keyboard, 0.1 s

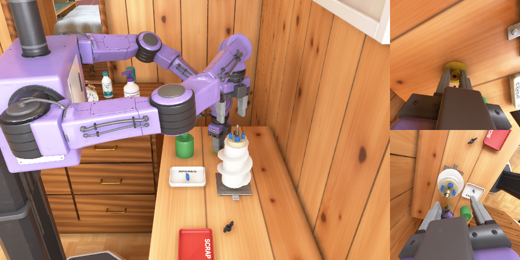R 113 510 918, 1 100 0, -85 0 -52, 71. L 95 776 1126, 0 100 0, -55 0 -83, 25. Camera 795, 0 52 85, 100 0 0

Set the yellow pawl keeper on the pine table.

R> d8 w9 e11 x28 L> z21
